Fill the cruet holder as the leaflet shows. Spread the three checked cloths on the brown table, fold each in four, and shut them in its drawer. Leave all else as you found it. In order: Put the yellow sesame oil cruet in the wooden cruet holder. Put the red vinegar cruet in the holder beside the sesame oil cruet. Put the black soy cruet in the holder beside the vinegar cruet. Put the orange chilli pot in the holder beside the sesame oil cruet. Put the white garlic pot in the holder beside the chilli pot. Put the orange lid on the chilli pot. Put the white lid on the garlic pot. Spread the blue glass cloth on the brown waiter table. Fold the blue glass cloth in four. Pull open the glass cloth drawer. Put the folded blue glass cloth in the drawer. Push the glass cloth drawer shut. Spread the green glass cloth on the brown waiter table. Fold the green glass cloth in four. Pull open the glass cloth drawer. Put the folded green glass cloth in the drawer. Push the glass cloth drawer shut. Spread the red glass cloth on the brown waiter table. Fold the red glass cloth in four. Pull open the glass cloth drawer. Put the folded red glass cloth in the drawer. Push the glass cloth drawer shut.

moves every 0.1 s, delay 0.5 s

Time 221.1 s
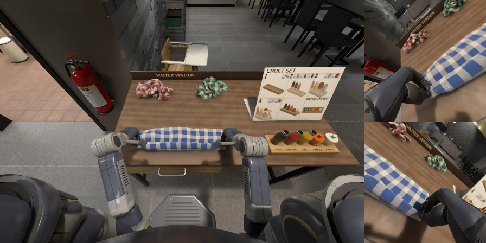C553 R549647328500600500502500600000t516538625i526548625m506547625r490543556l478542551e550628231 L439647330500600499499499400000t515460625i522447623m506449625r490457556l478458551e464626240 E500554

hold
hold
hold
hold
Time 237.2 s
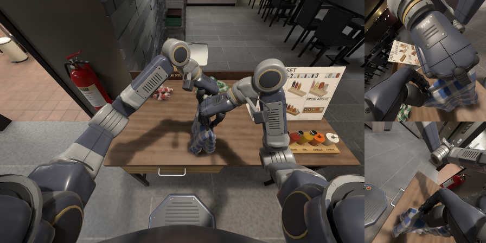C553 R520597323501600500400501508000t514536625i525549625m506552626r490543556l478542551e577608294 L520597349500600500400499494000t516463624i523448625m506449625r490457556l478458551e436585319 E500554

hold
hold
hold
hold
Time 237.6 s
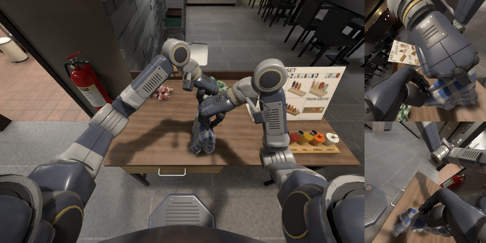C553 R520597323501600500400501508000t514536625i525549625m506552626r490543556l478542551e577608294 L520597349500600500400499494000t516463624i523448625m506449625r490457556l478458551e436585319 E500554

hold
hold
hold
hold
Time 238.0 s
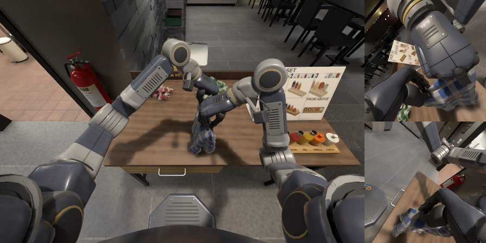C553 R520597323501600500400501508000t514536625i525549625m506552626r490543556l478542551e577608294 L520597349500600500400499494000t516463624i523448625m506449625r490457556l478458551e436585319 E500554

hold
hold
hold
hold
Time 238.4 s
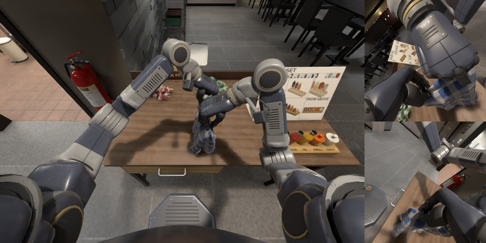C553 R520597323501600500400501508000t514536625i525549625m506552626r490543556l478542551e577608294 L520597349500600500400499494000t516463624i523448625m506449625r490457556l478458551e436585319 E500554

hold
hold
hold
hold
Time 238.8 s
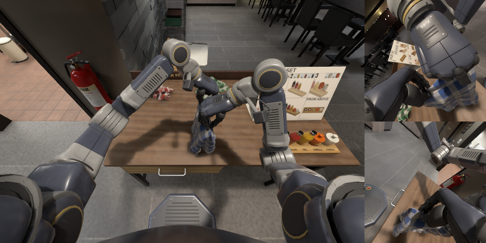C553 R520597323501600500400501508000t514536625i525549625m506552626r490543556l478542551e577608294 L520597349500600500400499494000t516463624i523448625m506449625r490457556l478458551e436585319 E500554

hold
hold
hold
hold
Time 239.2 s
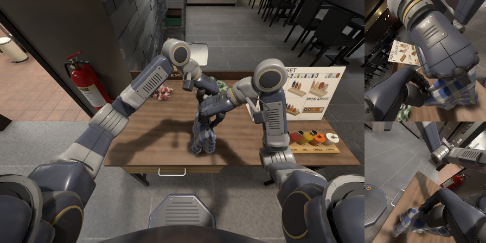C553 R520597323501600500400501508000t514536625i525549625m506552626r490543556l478542551e577608294 L520597349500600500400499494000t516463624i523448625m506449625r490457556l478458551e436585319 E500554

hold
R495501498 L495500501
R491503498e502499500 L491502501
R486504498e505496500 L486505501
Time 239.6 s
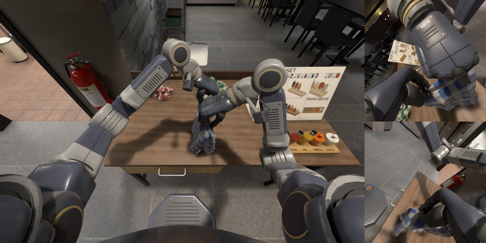C553 R520597323501600500400501508000t514536625i525549625m506552626r490543556l478542551e577608294 L520597349500600500400499494000t516463624i523448625m506449625r490457556l478458551e436585319 E500554

R482506499e505495501 L482507501
R478508498e504496502 L479508501
R476509498e503496504 L477509501
R476509499e502495505 L476509501501499500500
R476510498501501501500e497499503 L476510501
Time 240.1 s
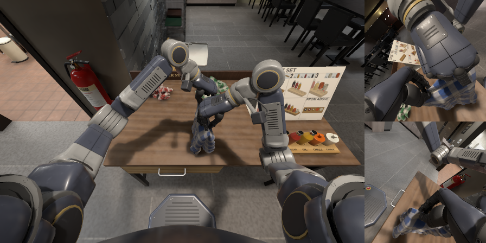C553 R518598323501600499400501508000t514536625i525549625m506552626r490543556l478542551e577608294 L518598349499600500400499494000t516463624i523448625m506449625r490457556l478458551e435586318 E500554

R477511498 L478512501
R478512498 L479514500
R478514498 L480515500
R479516498 L480516501
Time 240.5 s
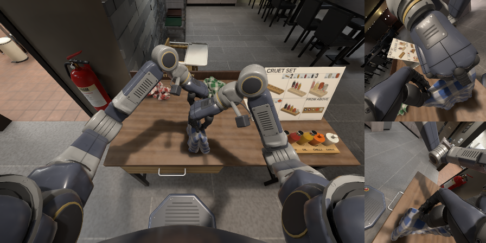C553 R510602323501600499400501508000t514536625i525549625m506552626r490543556l478542551e579606295 L510602349500600500400500494000t516463624i523448625m506449625r490457556l478458551e429590315 E500554

R480517498 L481516501
R481517498 L482517501
R481517498 L482517500
R481517498 L482517500
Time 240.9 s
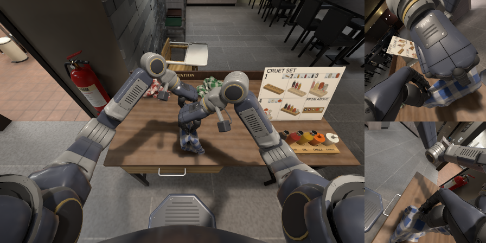C553 R501607323501600500400501509000t514536625i525549625m506552627r490543556l478542551e577606296 L501607350500600500400500494000t516463624i523448625m506449625r490457556l478458551e423595311 E500554

R481517498 L482517501
R481517498e487509495 L482517501
R481517498 L482518500
R481518498 L482517500
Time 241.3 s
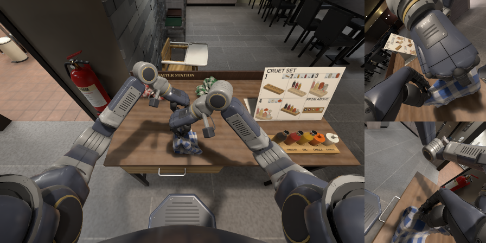C553 R494613323501600500400501509000t514536625i525549625m506552627r490543556l478542551e573609295 L494614350500600500400500494000t516463624i523448625m506449625r490457556l478458551e419600305 E500554

R481518498 L482517501e492505488
R481517498 L482517501e492505489
R481517498 L482517500
R481518498 L482517500
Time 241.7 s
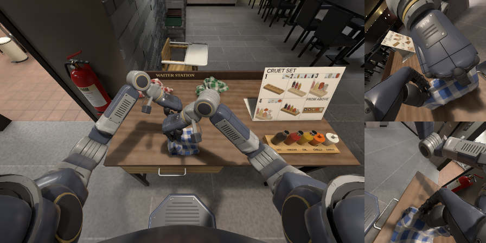C553 R486622323501600500400501509000t514536625i525549625m506552627r490543556l478542551e569612294 L486622350500600500400500493000t516463624i523448625m506449625r490457556l478458551e415605299 E500554

R481518498 L482517501
R481517498 L482518500
R481517498 L483517500
R481518498 L483517500
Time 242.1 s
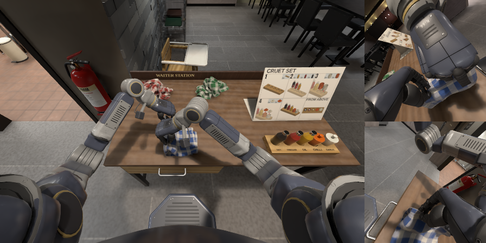C553 R478630324501600500400501509000t514536625i525549625m506552627r490543556l478542551e565614293 L478630350500600500400500493000t516463624i523448625m506449625r490457556l478458551e412608293 E500554

R481518498 L482517500
R481517498 L482517500
R481516498 L482516501
R481516498 L482515501500501500500
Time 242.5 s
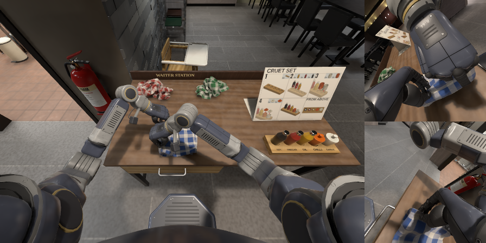C553 R470638324501600500400501509000t514536625i525549625m506552627r490543556l478542551e561615293 L470638350500600500400500493000t516463624i523448625m506449625r490457556l478458551e411612288 E500554

R482514498 L483513500
R485511498 L486511500
R489508498 L490507500
R493505497 L494504500
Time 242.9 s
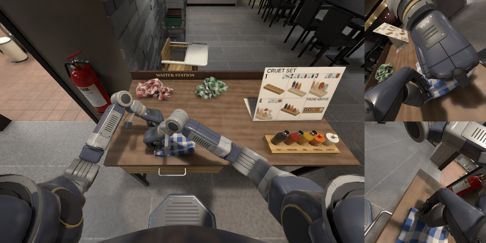C553 R462645324501600500400501509000t514536625i525549625m506552627r490543556l478542551e556615294 L463646350500600500400500493000t516463624i523448625m505449625r490457556l478458551e410614283 E500554

L497502500
hold
R499500498
hold
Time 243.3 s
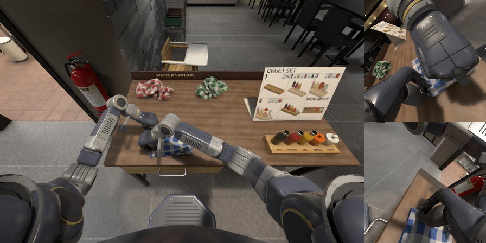C553 R455652324501600500400501509000t514536625i525549625m506552627r490543556l478542551e551615295 L455652350500600500400500494000t516463624i523448625m505449625r490457556l478458551e409615280 E500554

Rt505538481m498480488 Lt503466483m499516491
Rt503526488i496492496m499490493r500499502l500499501 Lt502477490i499506497m500507495r500501502l500501501
Rt501503497i499509500m500508498r500499504l501499503 Lt500499498i500490500m501490499r500501504l500501503
Rt501485499i500521500m500521499r500497507l501498507 Lt499516500i500483500m500478500r500503507l501503506
Rt501481500i499519500m500522500r500498507l500499505 Lt498521501i500479501m500478501r500502507l501502507
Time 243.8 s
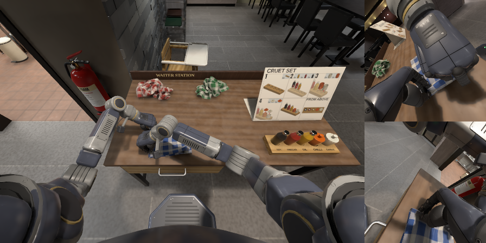C553 R454653324500600500400500509000t514536625i525549625m506552627r490543556l478542551e550615295 L454653350500600500400500494000t516463624i523448625m506449625r490457556l478458551e409615280 E500554

Rt500482501i499518499m500515500r500499505
Rt500493501i499508500m500504500l500500502 Lt499507500i500494500m500496500
Rt500499500i500503500r500500502 Lt500501500r500500502
Rr500500501 Li500501500
Rl501500501
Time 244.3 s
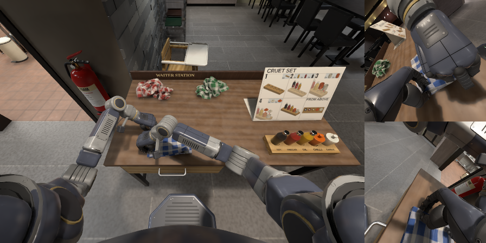C553 R453653324500600500400500509003t514537623i524554625m506557625r490542559l479541553e550615295 L454653351500600500400500494004t517462623i523442625m507443624r490458559l478460553e409615280 E500554

hold
hold
R501492499 L501492499
R502484499 L501484499e495495504
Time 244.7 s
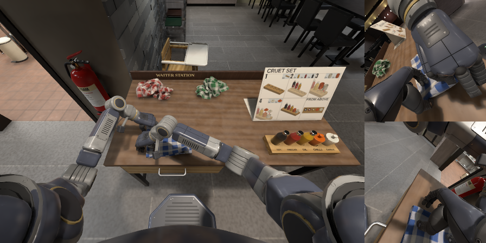C553 R453653324500600500400500509040t515519624i524575625m506574625r490540566l478539558e550615295 L454653351500600500400500494041t515481624i523425625m506425625r490460566l479461559e409615280 E500554

R504475500500499500500 L501476498e493493505
R508470499499500500500 L501471497500499500500e493493505
R519473498500506501500 L496473495500494500500
R531481497500512500500e522507488 L492480492500489500500
R540487495500516500500e525512479 L489486489500486500500
R544491495500517500500 L487490488500485500500
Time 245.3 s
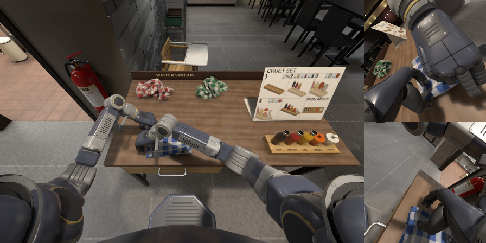C553 R453650324500600500400500509040t515520624i524574625m506574625r490540566l479539559e550614296 L454650351500600500400500494041t515481624i523426625m506425625r490460566l479461559e408614281 E500554

R545493495499517500500 L485492488500484500500
R544493496499517499500 L485493489500484500500
R544494496500517499500 L485493489500484500500
R545494496500517499500 L485493488500485500500
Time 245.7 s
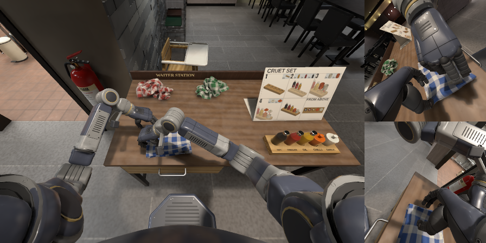C553 R461639323499600500402499518040t515520624i524574625m506574625r490540566l479539559e555615295 L452639349500600501401500485040t515481624i523426625m506425625r490460566l479461559e406613279 E500554

R545493496500517499500 L485493488499485500500
R545494495500517499500 L485493489499484500500
R545494495500517499500 L485492489500484501500
R545494495499517499500 L485492488500484501500
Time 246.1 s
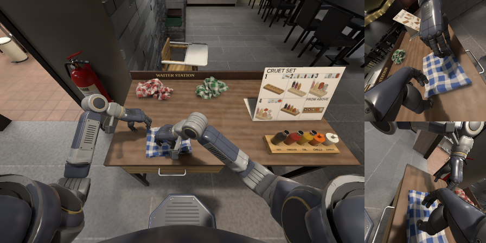C553 R478636322499600500408499540040t515520624i524574625m506574625r490540566l479539559e564622280 L446636345500600501406500465040t515481624i523426625m506425625r490460566l479461559e407618270 E500554

R545494496499517499500 L485493488500484500500
R545494496500517499500 L485493489500484500500
R545494495500516499500 L485493489500485500500
R545494495500516499500 L485493488500485500500e507503490
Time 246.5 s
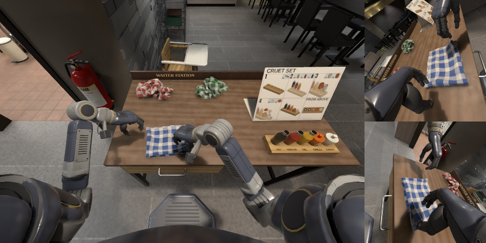C553 R500632320499600500424499565040t515520624i524574625m506574625r490540566l479539559e561628259 L438633340501600500419500441040t515481624i523426625m506425625r490460566l479461559e410622262 E500554

R545494496500517499500 L485492488500484501500
R544494496499517499500 L486492489500484501500
R539494496499515499500 L488494490500486500500
R532495497500512500500 L490495492499489500500
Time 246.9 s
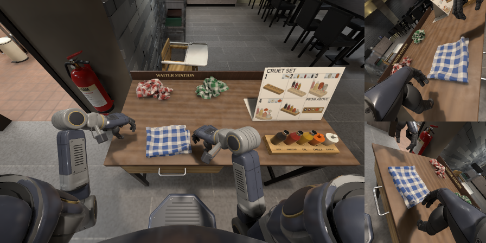C553 R519629319499600500444499583040t515520624i524574625m506574625r490540566l479539559e547630243 L431629335500600500437501423040t515481624i523426625m506425625r490460566l479461559e415625256 E500554

R523497497500509500500 L492496494499492500500
R514498498500506499500 L495497496500495500500
R506498499 L498499497
R502499499
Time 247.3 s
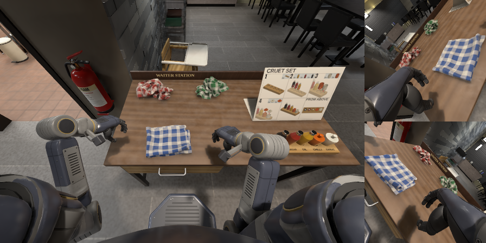C553 R539626317499600500467500594040t515520624i524574625m506574625r490540566l479539559e540629241 L424626330500600501457501410040t515481624i523426625m506425625r490460566l479461559e419626252 E500554

hold
hold
B498501500
B490504500
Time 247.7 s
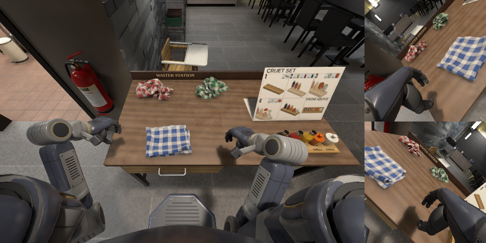C553 R549625316499600500481500598040t515520624i524574625m506574625r490540566l479539559e541630242 L420625328500600500469500405040t515481624i523426625m506425625r490460566l479461559e421627251 E500554

B479508500
L499498496 B469512499
B460515499
B452518499
B446521499
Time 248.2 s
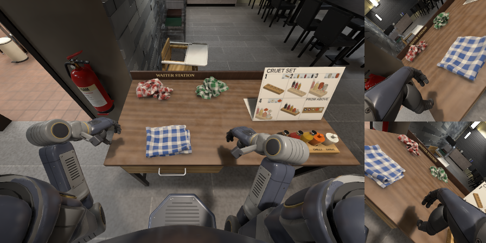C553 R550625316500600500481500598040t515520624i524574625m506574625r490540566l479539559e541630242 L420625328500600500470500405040t515481624i523426625m506425625r490460566l479461559e421627251 E500554

B442522499
B440523499
B440523499
B441522499
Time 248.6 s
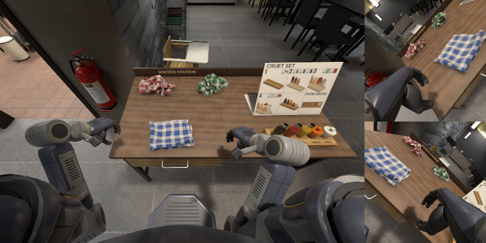C553 R550625315500600500481500598040t515520624i524574625m506574625r490540566l479539559e540629241 L420625327500600500469500405040t515481624i523426625m506425625r490460566l479461559e421627250 E500554

B445521499
B451519499
B458516500
B466513500
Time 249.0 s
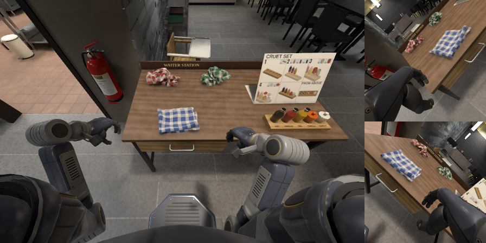C553 R550625316500600500481500598040t515520624i524574625m506574625r490540566l479539559e541630242 L420625328500600500469500405040t515481624i523426625m506425625r490460566l479461559e421627251 E500554

B476509499
B486505499
hold
hold
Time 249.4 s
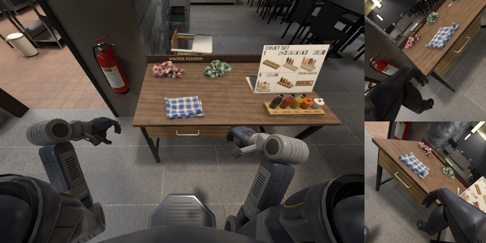C553 R550624316500600500481500598040t515520624i524574625m506574625r490540566l479539559e541630243 L420625328500600500469500405040t515481624i523426625m506425625r490460566l479461559e421627252 E500554

hold
hold
hold
hold
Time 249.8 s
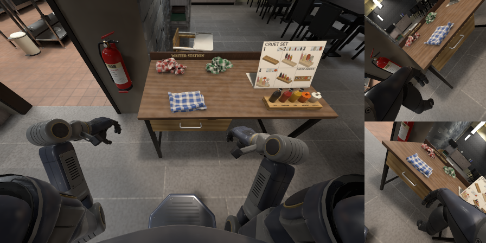C553 R550624316500600501481500598040t515520624i524574625m506574625r490540566l479539559e542630244 L420625328500600501469501405040t515481624i523426625m506425625r490460566l479461559e422627253 E500554

hold
hold
hold
hold
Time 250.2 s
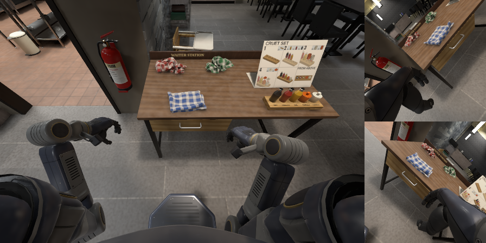C553 R550625316500600500481500598040t515520624i524574625m506574625r490540566l479539559e541630242 L420625328500600500469500405040t515481624i523426625m506425625r490460566l479461559e421627251 E500554

hold
Re505500499
hold
hold
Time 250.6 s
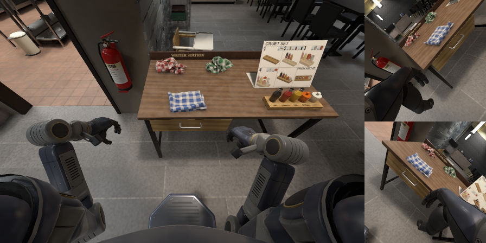C553 R550625316500600500481500598040t515520624i524574625m506574625r490540566l479539559e541630242 L420625328500600500469500405040t515481624i523426625m506425625r490460566l479461559e421627251 E500554

Re504500499
R500500499t500503500i500497500m500497500
R497502502502500500500t500504500i500495500m500495500
R494506505505501501500t500504500i500495500m500495500e489497482
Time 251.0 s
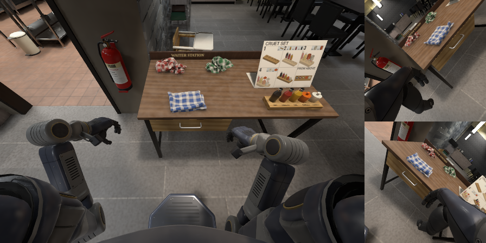C553 R550625316500600500481500598040t515520624i524574625m506574625r490540566l479539559e542630242 L420625328500600500469500405040t515481624i523426625m506425625r490460566l479461559e421627251 E500554

R488511508509501501500t500504500i500496500m500496500
R483516512511502501500t500501500i500499500m500499500
R479519516514503502500t501511498i499494499m500494498r500500498l500500499
R478521519516503502500t500502500i500498500m500498500r500501500l500500501
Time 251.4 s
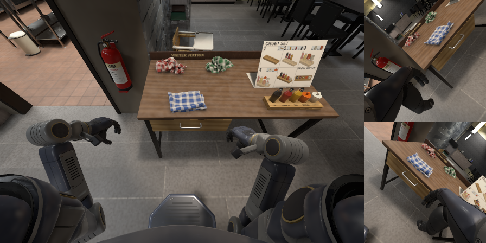C553 R550625316500600500481500598039t515520624i524574625m506574625r490540566l479539559e543630242 L420625328500600500469500405040t515481624i523426625m506425625r490460566l479461559e421627251 E500554

R477522519517503502500t500511498i499494499m500494499r500500498l500500499e490481462
R476522519518502502500t499496501i500502500m500502501r500500501l500500501e497484469
R476523519518502502500e498488479
R476523519517503502500e499493488
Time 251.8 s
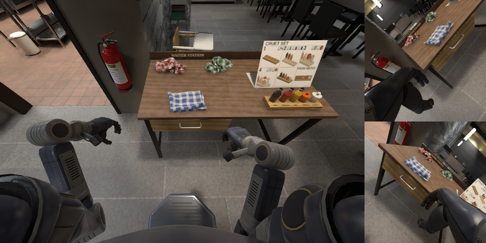C553 R546628320499600509482491598029t515525624i524568625m506568625r490540566l479539559e536627230 L420625328500600500469500405040t515481624i523426625m506425625r490460566l479461559e421627251 E500554

R475523519517503502500
R476523519517503502500
R477523520517503503500
R478523521517503503500
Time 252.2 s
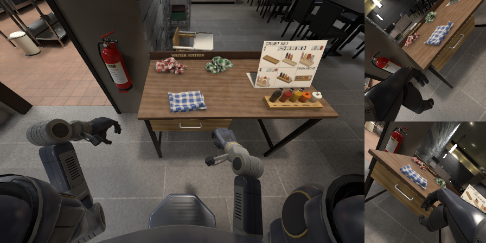C553 R534639330497594535487465593016t516532623i523564625m506564624r490540565l479539559e530619215 L420625328500600500469500405040t515481624i523426625m506425625r490460566l479461559e421627251 E500554

R481524523516503502500
R485525525514503502500e511517532
R490527526512502501500e515518538
R495527528510502500500e521517544
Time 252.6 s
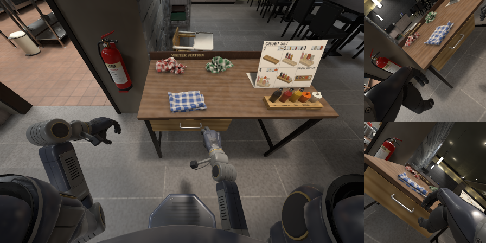C553 R524649340496582557492443582026t515526624i523567625m506567625r490540566l479539560e531618212 L420625328500600500469500405040t515481624i523426625m506425625r490460566l479461559e421627251 E500554

R498523523507502501500e528513543
R500516516504501501500e538509540
R500514511503501500500
R501514510502501500500
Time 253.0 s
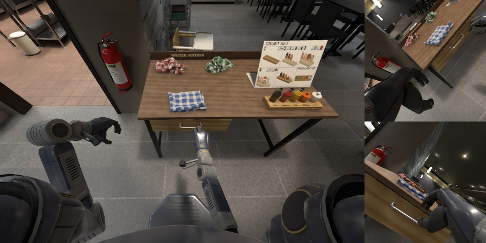C553 R515659351497566575498425566026t515526624i523567625m506567625r490540566l479539560e534624223 L420625328500600500469500405040t515481624i523426625m506425625r490460566l479461559e421627251 E500554

R503513509501501500500e528496545
R500508508502501500500e512496534
R500503505
R499500501
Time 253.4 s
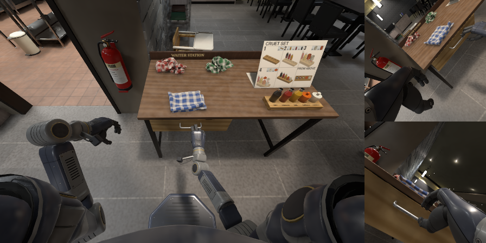C553 R514669361499558582500418558026t515526624i523567625m506567625r490540566l479539560e546630241 L420625328500600500469500405040t515481624i523426625m506425625r490460566l479461559e421627251 E500554

hold
hold
hold
hold
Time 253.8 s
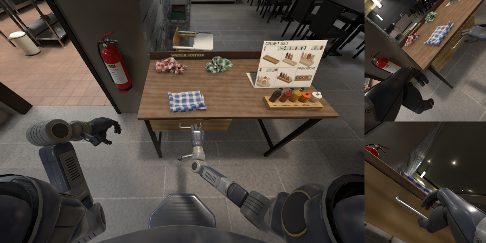C553 R514674366500554584500416554026t515526624i523567625m506567625r490540566l479539560e559629260 L420625328500600500469500405040t515481624i523426625m506425625r490460566l479461559e421627251 E500554

R500500500
R500501502
R501502504
R501503504
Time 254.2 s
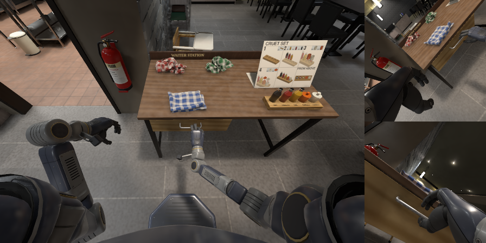C553 R514674367501554584500416554026t515526624i523567625m506567625r490540566l479539560e559629261 L420625328500600500469500405040t515481624i523426625m506425625r490460566l479461559e421627251 E500554

R501503504
R500503504
R500502504
R500501504
R500502503
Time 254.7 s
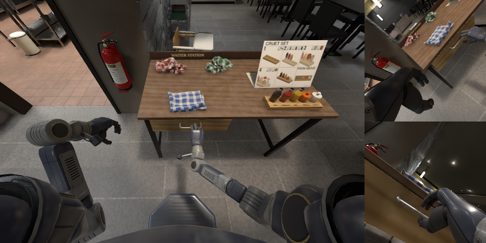C553 R514675368501554584500416554026t515526624i523567625m506567625r490540566l479539560e559628263 L420625328500600500469500405040t515481624i523426625m506425625r490460566l479461559e421627251 E500554

R501503504
R501502504
R500502504
R500502504
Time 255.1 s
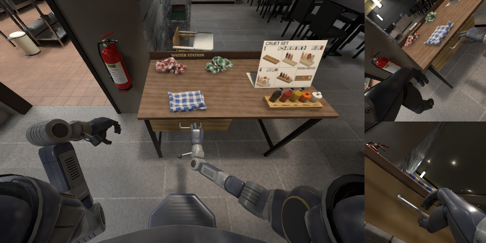C553 R514677370501554584500416554026t515526624i523567625m506567625r490540566l479539560e559627267 L420625328500600500469500405040t515481624i523426625m506425625r490460566l479461559e421627251 E500554

R501502504
R500501502
R500500501
hold
